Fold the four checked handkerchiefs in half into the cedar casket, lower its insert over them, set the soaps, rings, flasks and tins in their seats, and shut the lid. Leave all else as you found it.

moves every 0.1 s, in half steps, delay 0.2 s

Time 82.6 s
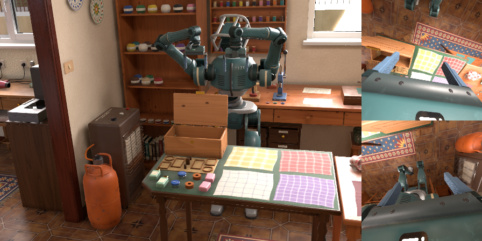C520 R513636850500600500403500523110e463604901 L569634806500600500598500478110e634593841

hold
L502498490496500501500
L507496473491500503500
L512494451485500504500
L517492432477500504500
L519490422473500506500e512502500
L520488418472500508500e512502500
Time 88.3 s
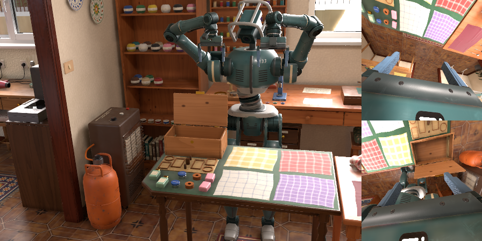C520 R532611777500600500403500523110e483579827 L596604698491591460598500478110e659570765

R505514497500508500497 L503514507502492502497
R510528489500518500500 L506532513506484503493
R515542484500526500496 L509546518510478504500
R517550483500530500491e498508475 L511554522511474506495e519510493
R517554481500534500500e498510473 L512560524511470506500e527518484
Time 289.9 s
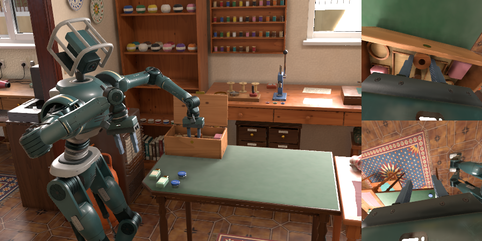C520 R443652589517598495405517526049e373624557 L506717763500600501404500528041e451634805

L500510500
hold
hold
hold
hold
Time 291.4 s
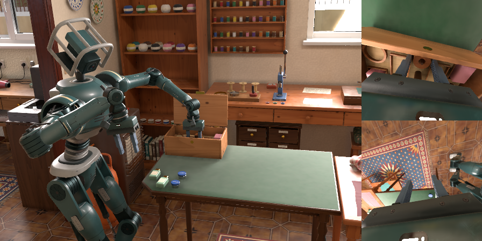C520 R443652589517598495405517526049e373624557 L506721763501600501404500528051e452635804

L497428493
L489428482
L475440469500500500504
L458460450
L447476438
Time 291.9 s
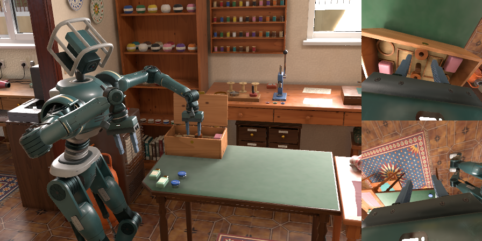C520 R443652589517598495405517526049e373624557 L505706761501600501404501528051e449631807

L441490431
L441498431500498502503e514492488
L440508433
L440518433
L440524433
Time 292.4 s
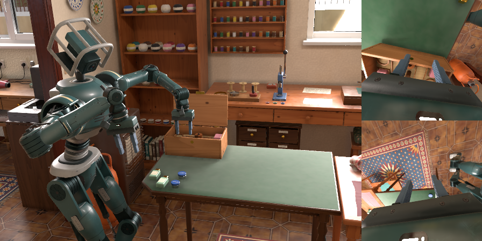C520 R443652589517598495405517526049e373624557 L491700746501600501404501527058e450630806

L438524433
L440524433
L440524433498500500503e544506455
L440524433
L442524434
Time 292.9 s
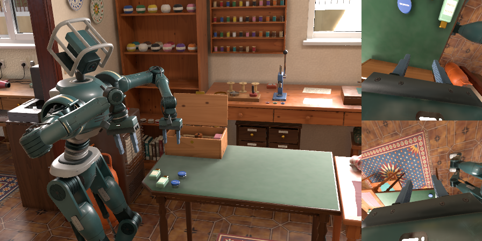C520 R443652589517598495405517526049e373624557 L476706728501600501404500527058e458632798

L446534434
L452544437
L456552438
L461554441
L475552457
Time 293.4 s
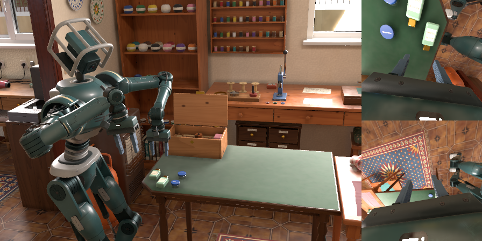C520 R443652589517598495405517526049e373624557 L461714711501600500404501527061e470637781

L488548478
L497530491
L498512498
L500500500500500500500
hold
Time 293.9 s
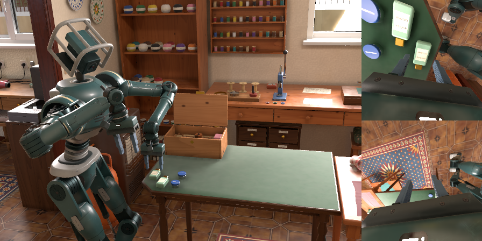C520 R443652589517598495405517526049e373624557 L455726701501600500404501527061e474646769

L502502500500500500495
L502516500
L502530500e499510492
L500536500
L500534500
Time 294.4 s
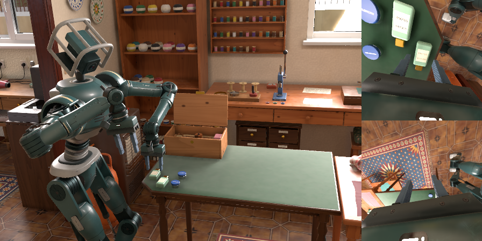C520 R443652589517598495405517526049e373624557 L455728701501600500404501527056e474647769

L500522500
hold
L500500500500500500497
L500500500500500500497
L500500500
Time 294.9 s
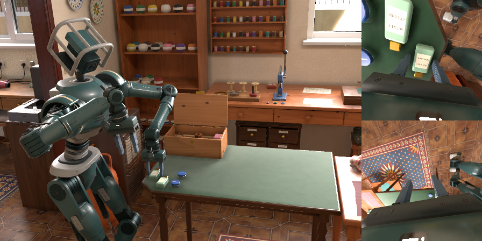C520 R443652589517598495405517526049e373624557 L455735701501600500404501527056e474650767

hold
hold
L500500500500500500494
hold
L500500500500500500494
hold
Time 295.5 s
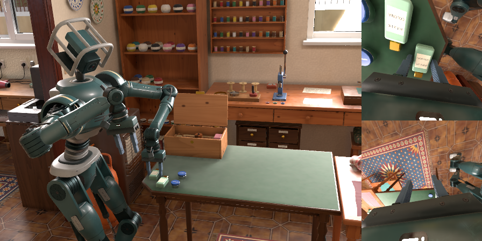C520 R443652589517598495405517526049e373624557 L455735701501600500404501527047e474650767

L500500500500500500494
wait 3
L500500500500500500494
hold
hold
L502478502
L503454507
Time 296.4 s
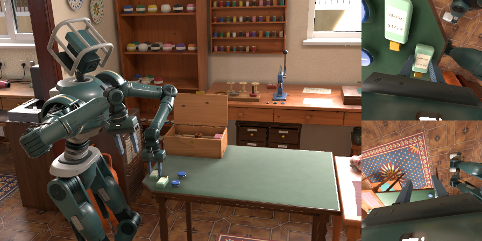C520 R443652589517598495405517526049e373624557 L455735701501600500404501527040e474650767

L507432507
L508422513
L519430534
L529446556
L537454567
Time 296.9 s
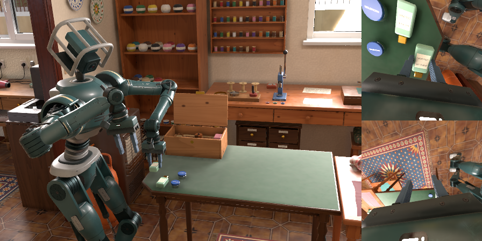C520 R443652588517598495405517526049e373624557 L457722703501600500404501527040e474643772

L537456567502502500500e461458573
L538454565
L536454565
L537462569
L541472572
